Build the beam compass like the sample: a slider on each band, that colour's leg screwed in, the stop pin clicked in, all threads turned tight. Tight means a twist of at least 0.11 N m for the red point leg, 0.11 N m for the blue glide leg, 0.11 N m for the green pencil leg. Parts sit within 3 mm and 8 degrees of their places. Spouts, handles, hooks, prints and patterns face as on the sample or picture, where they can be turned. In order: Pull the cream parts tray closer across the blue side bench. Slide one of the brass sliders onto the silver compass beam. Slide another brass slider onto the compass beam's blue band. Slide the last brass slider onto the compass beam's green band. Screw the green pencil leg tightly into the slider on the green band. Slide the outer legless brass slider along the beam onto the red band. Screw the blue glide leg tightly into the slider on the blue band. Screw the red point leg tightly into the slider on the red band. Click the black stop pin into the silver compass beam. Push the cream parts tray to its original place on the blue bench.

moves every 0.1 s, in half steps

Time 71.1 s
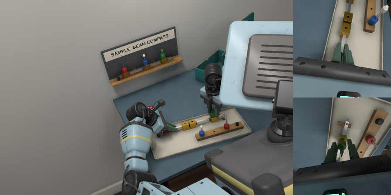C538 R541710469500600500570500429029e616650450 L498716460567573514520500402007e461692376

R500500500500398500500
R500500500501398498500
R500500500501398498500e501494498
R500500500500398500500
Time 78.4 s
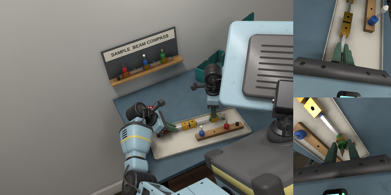C538 R542710469500600500511500599029e616651450 L498716460567573514520500402007e461692376

R500500500500390500500
R500500500501402498490
R500500500500472500500e497496500
R498500499500544500500
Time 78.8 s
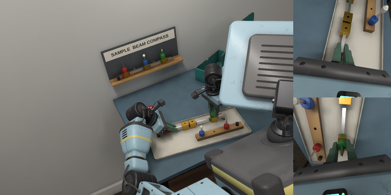C538 R542710469500600500456500590022e616652450 L498716460567573514520500402007e461692376

R500500500500578500500
R498500499500584500500
R498500499499584502497
R498500499499578502500
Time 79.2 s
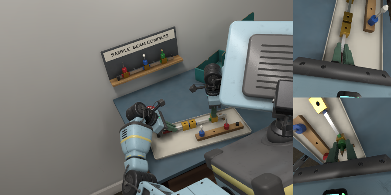C538 R541710469500600500515500599021e616652450 L498716460567573514520500402007e461692376

R500500500500550500500
R500502500500520500500
hold
hold
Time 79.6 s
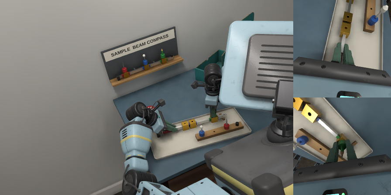C538 R541710469500600500535500594021e616652450 L498716460567573514520500402007e461692377

R500502500500520500500
R500502500500534500500e497496500
R500502500498526499500
hold
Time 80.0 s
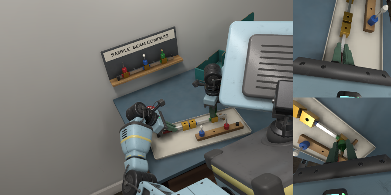C538 R541710469500600500549500587022e615651450 L498716460567573514520500402007e461692376

R500500500499504502500
hold
R500502500500502500514
L500500500500498500500
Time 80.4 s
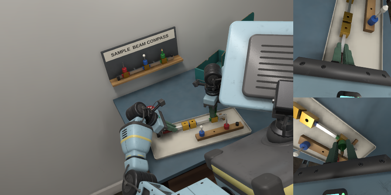C538 R541710469500600500550500587030e616651450 L498716460567573514520500402007e461692376

R500500500
hold
R502498501499500502497
R503496500499496504500
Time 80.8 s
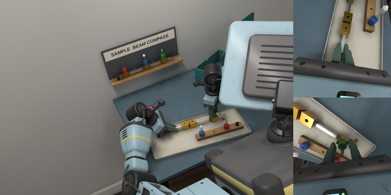C538 R541710469500600500550500586032e616651450 L498716460567573514520500402007e461692376

R504492498501492508500
R510482497503486515500
R515476497504480521500
R518474496504476524500
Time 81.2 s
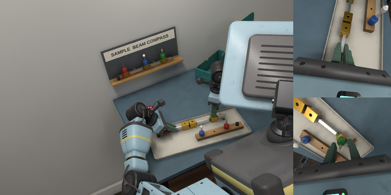C538 R543706468489599501541504591032e624651450 L498716460567573514520500402007e461692376

R518474496504474524500 L502500501500500500529
R520478498504474524500
R524482498503474525500
R526492500503474525500 L509498502
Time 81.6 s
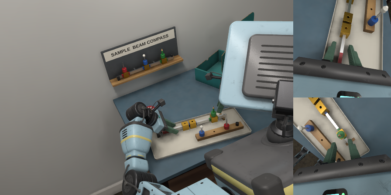C538 R548702468471596500521506597032e638653449 L498716460567573514520500402036e461692377

R526500502505474526500 L520496503
R521512506503474525500 L534492506
R515522507503474525500 L539490508
R508526509503474525500e537528485 L538490509
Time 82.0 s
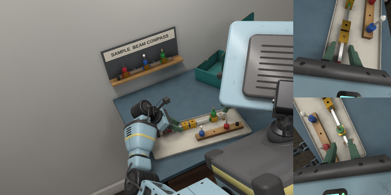C538 R552704469453588495501505600032e651659446 L504714461567573514520500402036e463692378

R505528509503474525500 L532492507
R498528509504476524500 L522494504
R492530507504480521500 L512500501500500500464
R488530506502486514500
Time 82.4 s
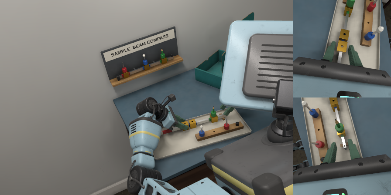C538 R552710470440579488482501598032e655666444 L510713462567573514520500402032e465692380

R488532503499492507500 L500500500
R488526499
R493516499502500501500
hold
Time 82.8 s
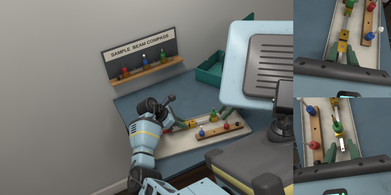C538 R550715471437577486479500598032e653670444 L510713462567573514520500402024e465692380

R498502499
hold
R500500500500500500468
hold
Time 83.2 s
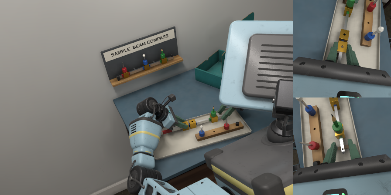C538 R550715471437577486479500598029e653670444 L510713462567573514520500402024e465692380

hold
hold
hold
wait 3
L491500498
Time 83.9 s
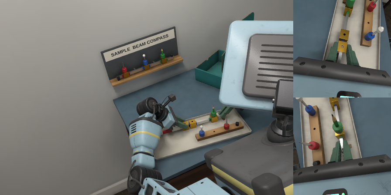C538 R550715471437577486479500598007e653670444 L510713462567573514520500402024e465692380

L481500495
L463500492
L449500488
L439500488
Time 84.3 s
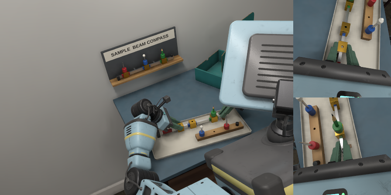C538 R550715471437577486479500598007e653670444 L502713461567573514520500402024e462691378

L437500487
L446500488
L459500491
L474500495
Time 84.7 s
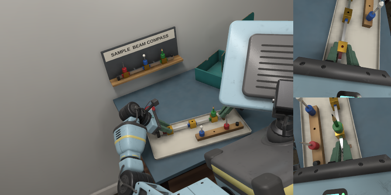C538 R550715471437577486479500598007e653670444 L491713458567573514520500402024e458689375

L487500497499500502510
hold
L500500500500500500500
hold
hold
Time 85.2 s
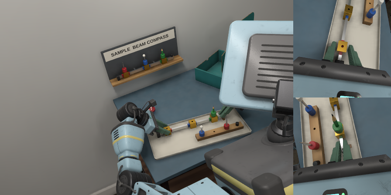C538 R550715471437577486479500598007e653670444 L489713458566573514520500402034e457689375

hold
L501488498
L504478498499498502500
L512466497497496508500
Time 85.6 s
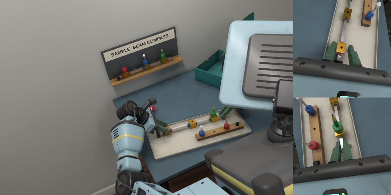C538 R550715471437577486479500598007e653670444 L489710458565574514521499402034e457688375

L526462492493492515500
L540468488490488523500
L551478484488488529505e510492513
L556482483487486530500
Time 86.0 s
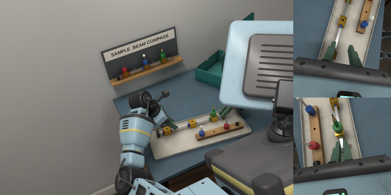C538 R550715471437577486479500598007e653670444 L499704455549586513530497405039e457686376

L559486483487484530500
L558486481487486530500
L558486481487486530500e517456533
L558486481487484530500e514442534
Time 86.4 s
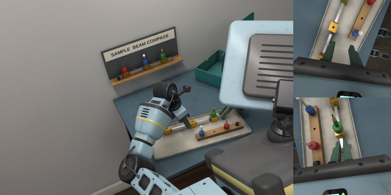C538 R550715471437577486479500598007e653670444 L511701451526596509542497409039e461680383

L558488481487484530500e522434537
L556490480488486529500e529432538
L553492480488488526500e535432537
L539496485490490520500e532450527
